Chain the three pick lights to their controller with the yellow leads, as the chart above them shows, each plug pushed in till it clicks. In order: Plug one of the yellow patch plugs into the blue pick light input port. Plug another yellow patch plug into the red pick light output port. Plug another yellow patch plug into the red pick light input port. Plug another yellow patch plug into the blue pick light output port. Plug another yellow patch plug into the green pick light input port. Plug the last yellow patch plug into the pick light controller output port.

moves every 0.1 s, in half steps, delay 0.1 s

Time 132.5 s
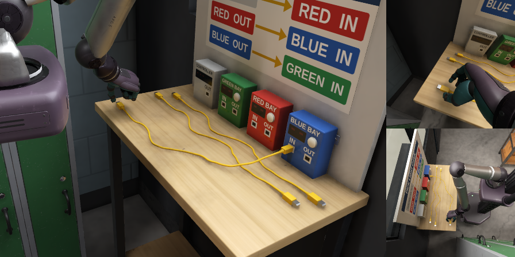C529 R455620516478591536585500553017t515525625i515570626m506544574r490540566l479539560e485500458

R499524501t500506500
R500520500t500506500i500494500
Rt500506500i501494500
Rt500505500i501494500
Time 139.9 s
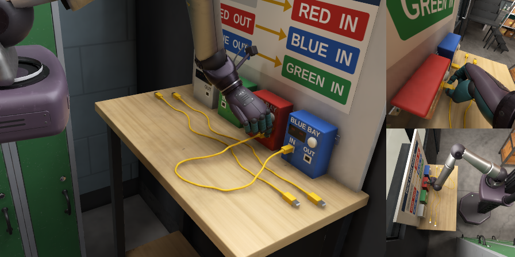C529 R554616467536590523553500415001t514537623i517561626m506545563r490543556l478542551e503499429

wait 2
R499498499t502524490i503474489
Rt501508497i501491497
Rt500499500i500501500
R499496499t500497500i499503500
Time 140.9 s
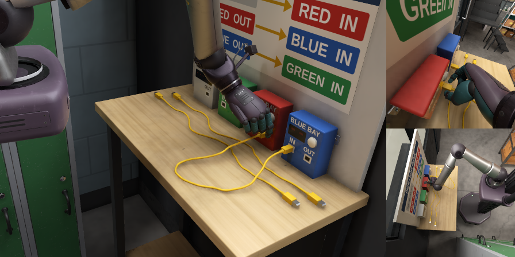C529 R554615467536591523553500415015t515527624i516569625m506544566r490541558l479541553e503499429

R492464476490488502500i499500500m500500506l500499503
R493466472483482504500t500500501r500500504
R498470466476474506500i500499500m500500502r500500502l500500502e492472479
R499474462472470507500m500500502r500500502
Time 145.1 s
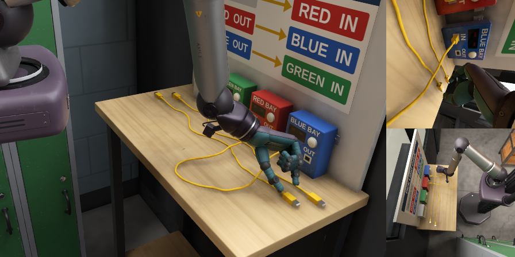C529 R561620416537572441584501554018t515524625i515570626m506543574r490540566l479539560e503494420

R503530494t500506500i500495500
R501524496i500495500
R500516497t500506500i500494500
Rt500505500i500494500
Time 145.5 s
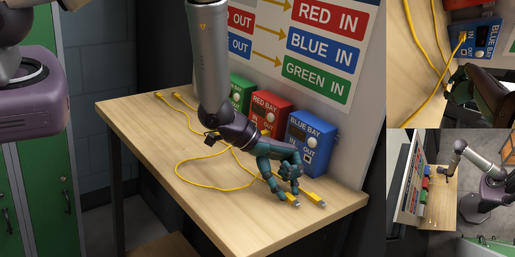C529 R562625416538572442584500554010t515529625i516565626m506543574r490540566l479539560e505499419

Rt500505500i500494500
Rt500505500i501494500
Rt500506498i501493498
Rt502518493i503482493m500500497r500500498l500501498
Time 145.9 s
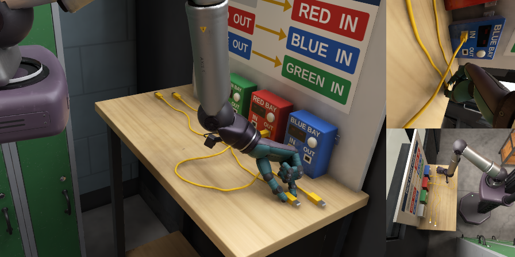C529 R562626416538572442584500554004t515533625i516560626m506543574r490540566l479539560e506500420

Rt503528488i505473487r500500497l501500497
Rt504531486i506471485m500500497r500500497l501501497
R499496499t504531486i506470485m500500497r500500497l501501497
R497486500500496500500m500500497r500500497
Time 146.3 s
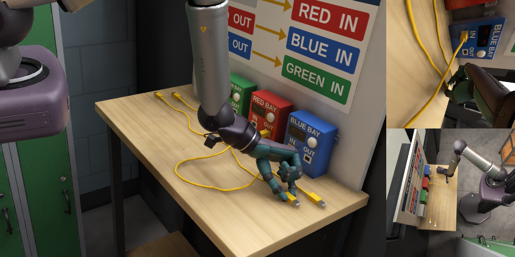C529 R562626416538572442584500554002t515534624i516558625m506544571r490540563l479540556e506500419

R494474500500490500500m500500497r500500497l500500498
R492466500500480500500m500500497r500500497l500500498e490468472
R489462503500472500500e489464461
R488462508500464500500m500500497r500501498l500501498
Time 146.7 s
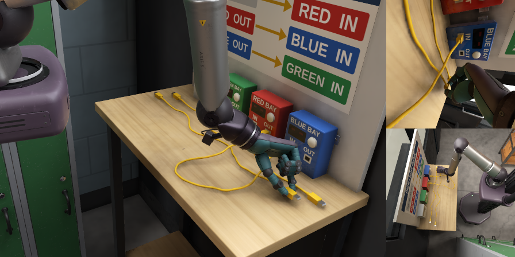C529 R561622416542572444580500560002t515534624i516559625m507544567r491540559l479540553e505497418

R485460511500460500500
R481464512500456500500m500500497r499501498
R480466514500452500500
R478470515501452501500m500501498r499501499l500501499
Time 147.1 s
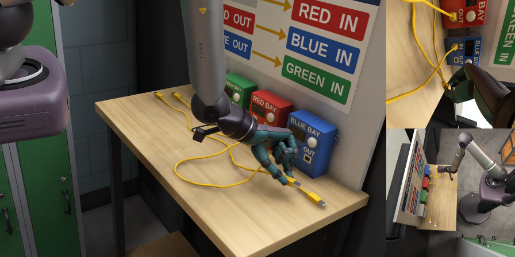C529 R559616419554572455564500577002t515534624i516559625m507544564r490541557l479541552e502490410

R478472515501450501500
R477474517501452501500
R477476517500450500500r500501499
R478478518500452500500
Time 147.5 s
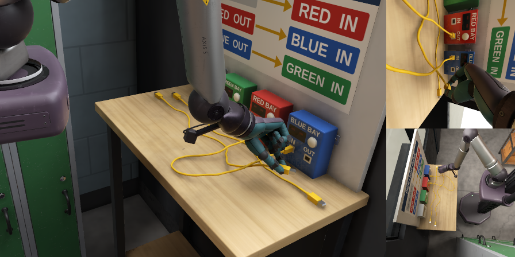C529 R557612422563572470543500590003t515534624i516559625m507545563r490542556l478542551e500486401

R478482518500452500500
R480482520501452501500
R480484520501450501500
R478484521500450500500
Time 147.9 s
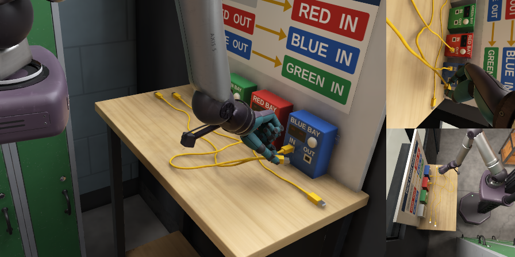C529 R553608426569572491513500599003t515534624i516559625m507545563r490543556l478542551e498483392

R478486521500450500500
R479486524500452500500
R477488525501452501500
R476488527501452501500
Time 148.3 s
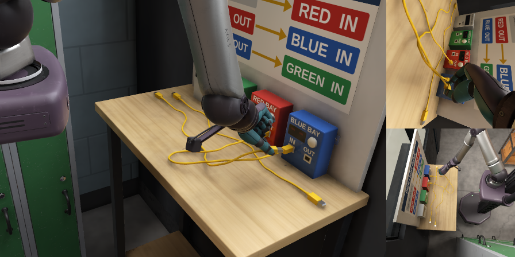C529 R550606430569572508488500599003t515534624i516559625m507545563r490543556l478542551e496483386

R475490528500450500500
R475490534500450500500
R471492541500452500500
R461494564501464501500e507502525
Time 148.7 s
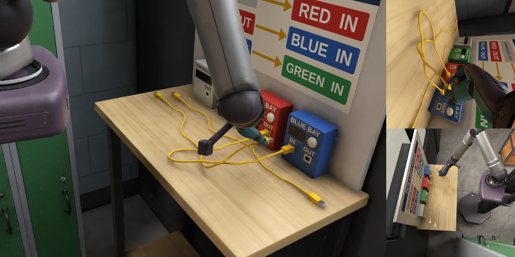C529 R546604436564572527461500592003t515534624i516559625m507545563r490543556l478542551e496483387

R450500589500478500500
R444510611
R449522620500496500500
R465536617
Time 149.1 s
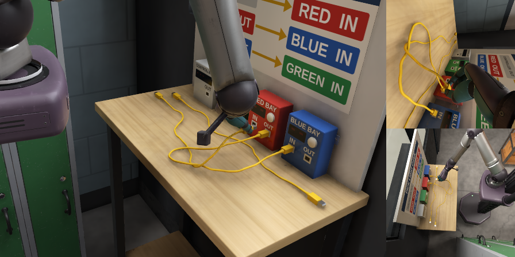C529 R538605452559572537446500584003t515534624i516559625m507545563r490543556l478542551e498483392

R485546607
R506550586
R521546567
R529534545
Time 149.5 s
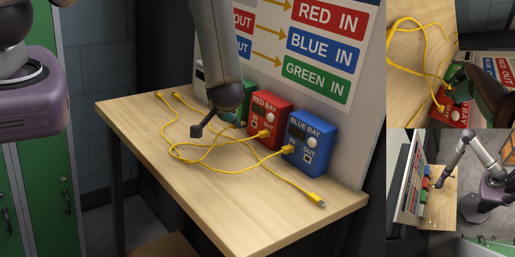C529 R536613470558572538446500584003t515534624i516559625m507545563r490543556l478542551e503490400

R530522532
R521510519
hold
R503500500
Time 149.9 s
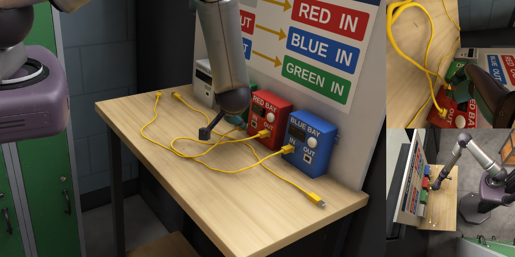C529 R541617475558572538446500584003t515534624i516559625m507545563r490543556l478542551e506496405

hold
hold
hold
hold
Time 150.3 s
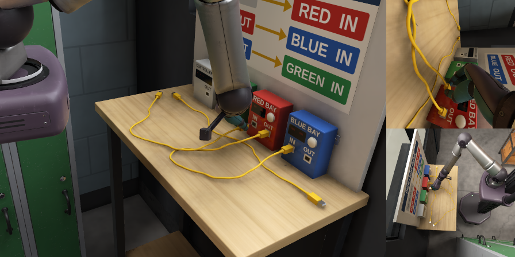C529 R541617475558572538446500584003t515534624i516559625m507545563r490543556l478542551e506497405

hold
hold
R506498503500498500500
R512498505500496500500
R515498508
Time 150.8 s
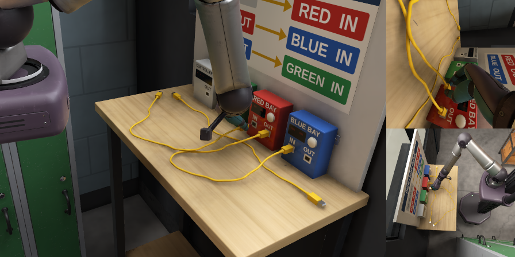C529 R542617475558572538446500584003t515534624i516559625m507545563r490543556l478542551e506497405

R515500508e503508503
R513500506
R512498505
hold
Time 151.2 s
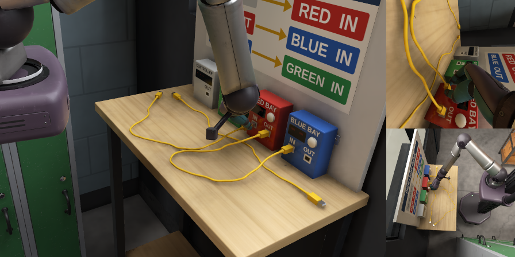C529 R544617477558572539444500583003t515534624i516559625m507545563r490543556l478542551e506498406

hold
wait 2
R509498502t504533485i506469484
R513498504
R519498506
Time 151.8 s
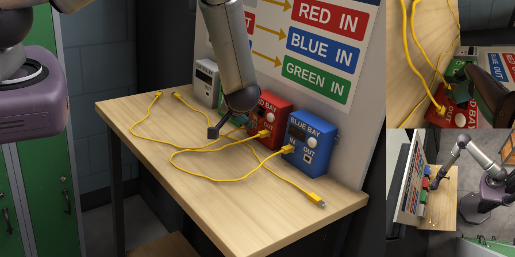C529 R545617477558572539444500583003t515534624i516559625m507545563r490543556l478542551e506498407

R519498506
R522496509
R523496510
R523496510i506468483
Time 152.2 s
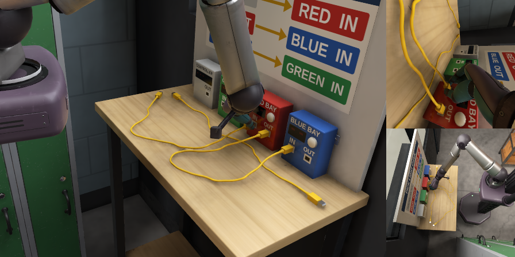C529 R546616478557572539444500583003t517535624i516559625m507545563r490543556l478542551e507498408

hold
R517498505
hold
R510500501
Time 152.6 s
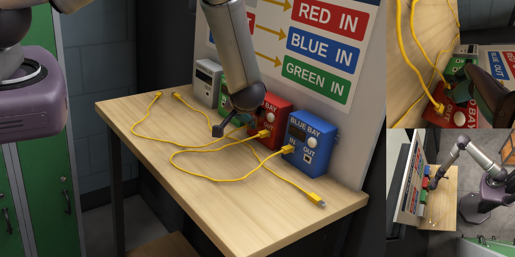C529 R547616478557573539444500583002t517535624i516559625m507545563r490543556l478542551e507499409

R501500499
R496500496
R491500495
hold
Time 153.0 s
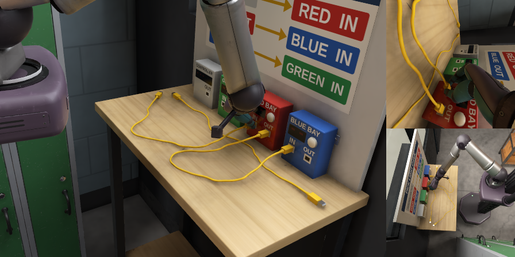C529 R547616478557572539444500583003t516535624i516559625m507545563r490543556l478542551e507498408

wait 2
R497498497t503526490i505475489
R499498499t501509497i501491497
Rt500499500i500501500
R499496499t500497500i500503500
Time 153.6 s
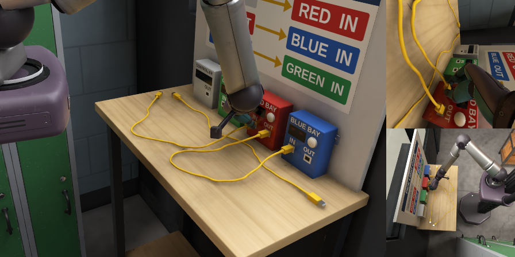C529 R547617478558572539445500583003t515534624i516559626m507545563r490543556l478542551e507498408

R497492497t500495500i499504500
R494488495t500489499i499511499m500499505r500500503l501498503
R492476488500502500500t500492500i500508500m500499504r500499504l500499503
R492468479500506500500t500496500m500499507r500498507l500498505
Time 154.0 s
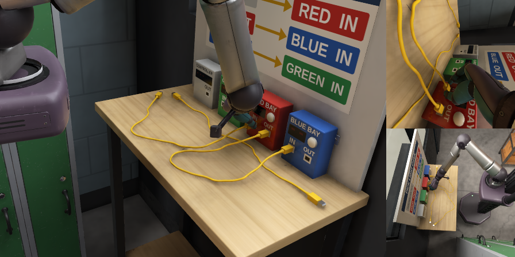C529 R546616478558572539444500583010t515529624i515563626m507545563r490543556l478542551e506497407

R495462466500514500500m499500506r500500504
R502462456500524500500m499500506r500500503
R508468446500534500500m500500502r500500502l501500502
R512474441500542500500m500500502r500500502
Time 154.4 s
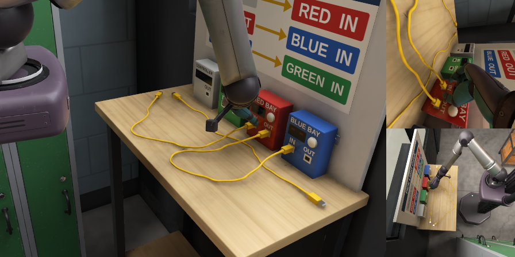C529 R546610473560572535450500587019t515523624i515571626m506544572r490541563l478539557e503492404

R515480441500546500500r500500502l501500502
R518486441500546500500
R518490444500548500500r500499501l500500501
R520492445500548500500r500499501
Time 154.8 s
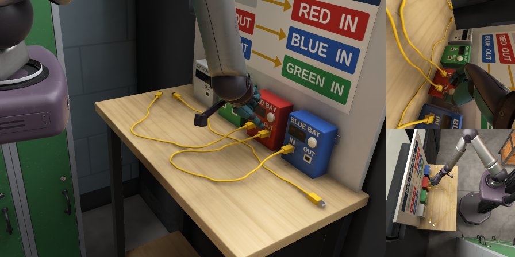C529 R549607463567572519473500596019t515523624i515571626m506543574r490541565l479539559e500487400

R520492448500548500500
R521494449499548499500
R521496452499548499500
R522498455499550499500
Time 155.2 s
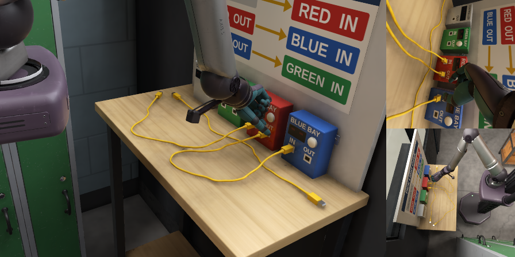C529 R552606455569572502497499600019t515523624i515571626m506543574r490540566l478539559e498483403

R523500453500550500500
R524500452500550500500
R524500452500548500500e495500541
R524502452499548499500e495502541
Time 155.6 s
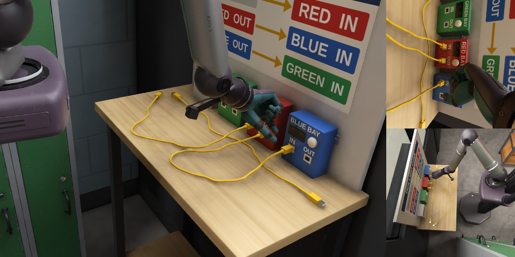C529 R557606445566573480529500596019t515523624i515571626m506543574r490540566l478539559e497482411

R526504453499548499500
R527506452499548499500
R530506449500548500500
R531510447500548500500
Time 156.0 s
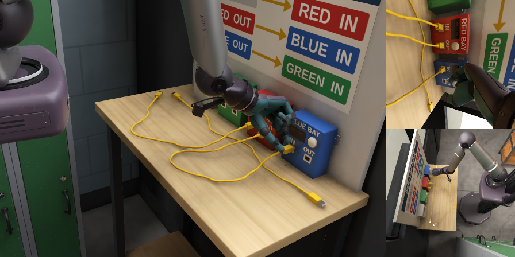C529 R561606436558572463554500584019t515523624i515571626m506543574r490540566l478539559e496482418

R535512446500548500500
R537518444500548500500
R539522444499542499500
R538528448499534499500
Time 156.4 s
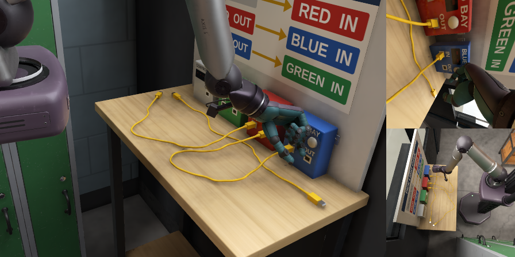C529 R565608428547572450573500569019t515523624i515571626m506543574r490540566l478539559e496485425

R535534458500522500500
R528536472500512500500e525542496
R519526482e521530492
hold
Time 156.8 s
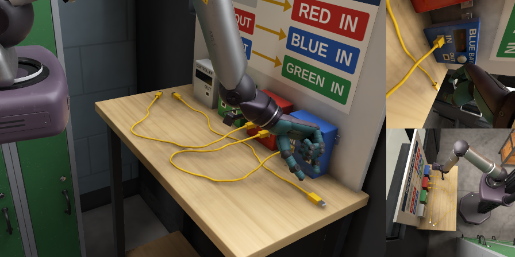C529 R572614419537572442584500553019t515523624i515571626m506543574r490540566l478539559e499492428

hold
R499500499
hold
hold
hold
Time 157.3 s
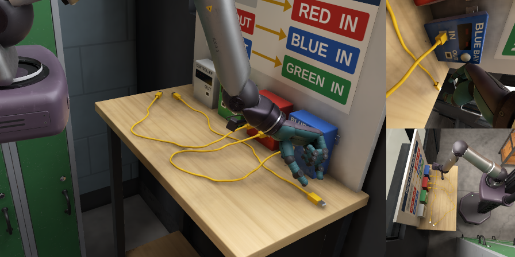C529 R573616418537572441585500553019t515523624i515571626m506543574r490540566l478539559e501494427

hold
R497500500
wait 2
R501508496
R507518493
R509530490
R509536490t500501500i500498500
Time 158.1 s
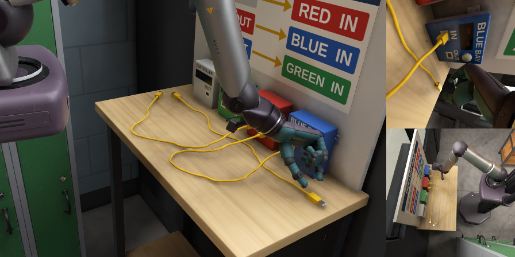C529 R574617418537572441585500553019t515523624i515571626m506543574r490540566l478539559e502495427

R508536491t500505499i500494499m500500499r500500499
R504532493t500504500i500494500m500500501r500500501
R503526497t500504500i500495500m500500501r500500501
R501518499t500503500i500496500
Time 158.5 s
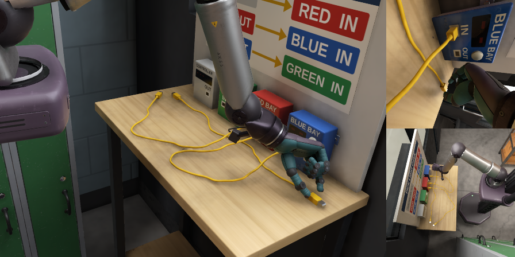C529 R575623417537572441585500553014t515526624i516567625m506543573r490540566l478539559e504501426

R499512499t500503500i500494500
Rt500503500i500495500r500500499
Rt500503500i501494500
Rt500504500
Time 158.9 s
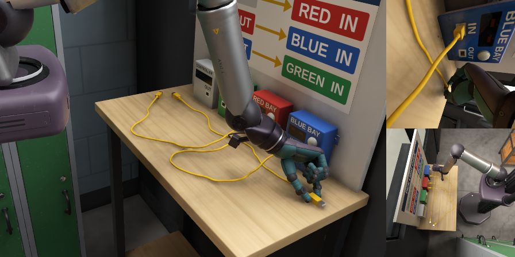C529 R575626416537572441585500553007t515530624i516560626m506543574r490540566l479539559e505503426

Rt500506498i501492497m500500499
Rt502517494i503482492m500500497r500500498l500500498
Rt503528488i505473486r500500497l501500497
Rt503530488i505472486m500500497r500500497
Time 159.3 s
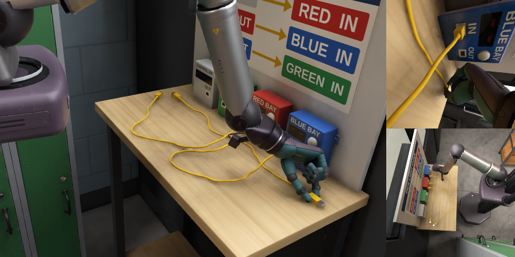C529 R575626416537572441585500553005t515531624i516558625m506543574r490540566l478539559e505503426

R496494499500498500500m500500497r500500497l501501498
R490484496500494500500t504529488m500500497r500500497l501500498
R484478494500488500500m500500497r500500497l500500498
R480476493500478500500m500500497r500500497l500500498
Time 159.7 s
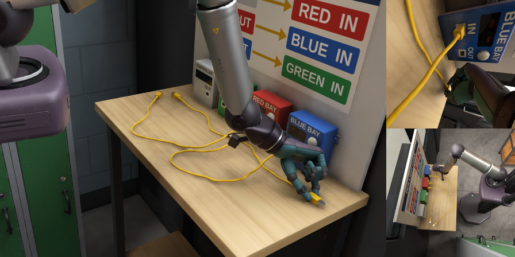C529 R575625416537572442584500554003t515533624i516557625m506544569r490540561l479540555e505502426

R478478494500470500500
R477478498500462500500m500500497r500501497l500501498
R476480500500456500500
R476480503501452499500m500500497l500501498
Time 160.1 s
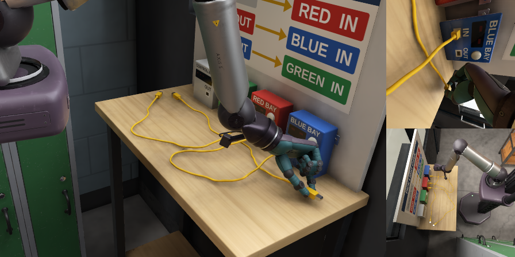C529 R572622416546572448575501566003t515533624i516557625m506544566r490540558l479540553e505497419

R476482503500452500500m500501498r500501499
R479482505501452501500
R482484505501452501500e495488415
R482484505501450501500t505529488r499502499l500501500
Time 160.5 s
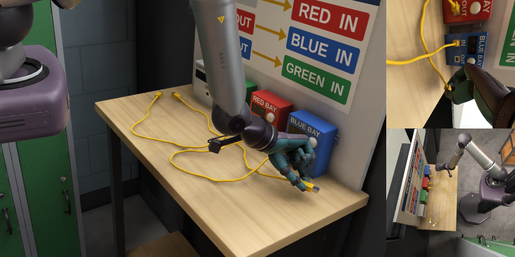C529 R569619417558572462554501584003t515533624i516557625m506545563r490541556l478541551e505494407

R482486505500450500500
R483486507500450500500
R484488509500452500500
R486490509501452499500
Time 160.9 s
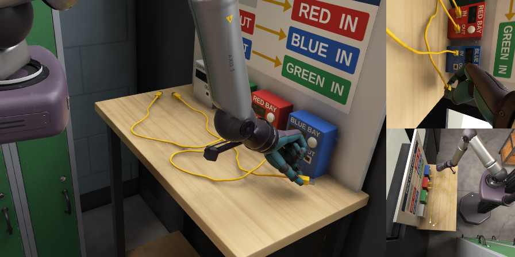C529 R567616420566572480528501596003t515533624i516557625m506545563r490543556l478542551e503492394

R486490512503452500500
R488492511501450501500
R488492513501450501500
R489494515500450500500
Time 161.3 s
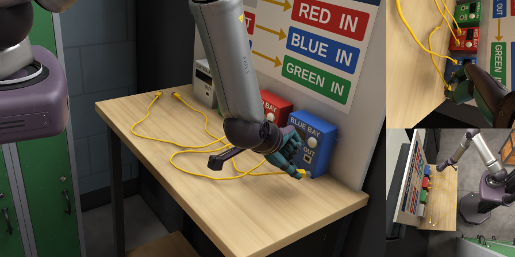C529 R565615422570572499501500600003t515533624i516557625m506545563r490543556l478542551e502492386

R490496518500452500500
R493496520499452501500
R494498522499452501500
R498502523500454500500
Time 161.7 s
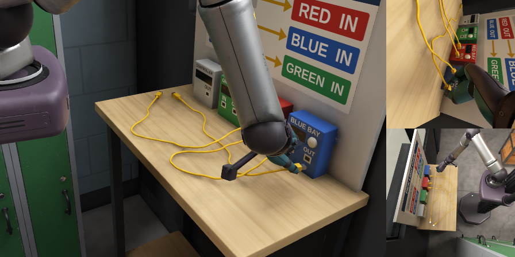C529 R563614426567572519473500596003t515533624i516557625m506545563r490543556l478542551e503494386

R503506524500460500500
R507508525500468500500
R514510526500476500500
R520512526
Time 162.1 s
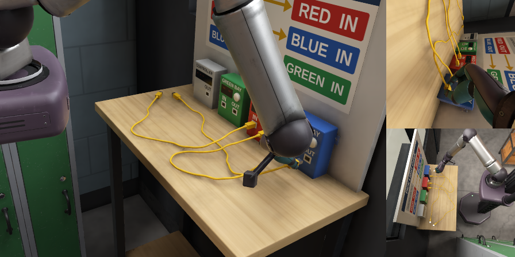C529 R564615431561572534451500587003t516533624i516557625m506545563r490543556l478542551e506498390

R520510520
R512506514
hold
R499500501
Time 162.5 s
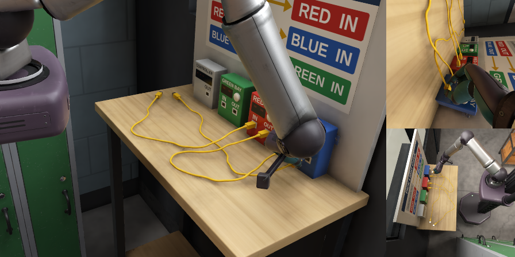C529 R567617434558572538446500584003t516533624i516557625m506545563r490543556l478542551e508502393

hold
hold
R507500501500498500500
R513500504500494500500
R516500506
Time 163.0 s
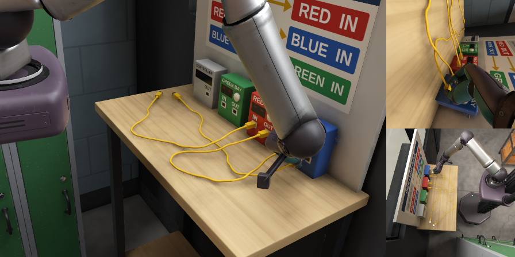C529 R567617435558572538446500584003t516533624i516557625m506545563r490543556l478542551e508502393

R515498508
R513498506
R510498507
R506498505
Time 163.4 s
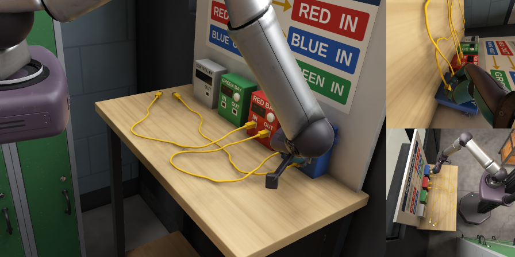C529 R570617436557572539444500583003t516533624i516557625m506545563r490543556l478542551e509505395

R504498504
hold
hold
R507498504t504530486i505471485
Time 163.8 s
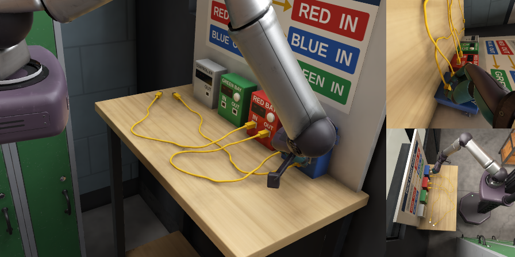C529 R571617436557572539444500583003t516533624i516557625m506545563r490543556l478542551e509505395

R513498506t504531486i506470484
R517496508
R517496508
R522496509
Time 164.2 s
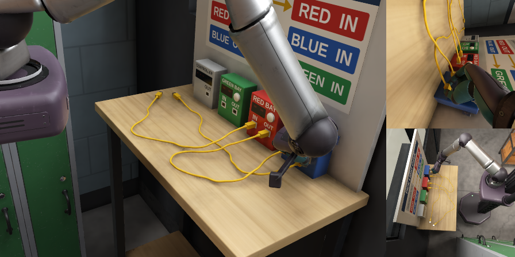C529 R572617437557572539443500582003t517533624i516557625m506545563r490543556l478542551e509506396

R523496510
R523496510
R520498507t502530486i507468483
hold
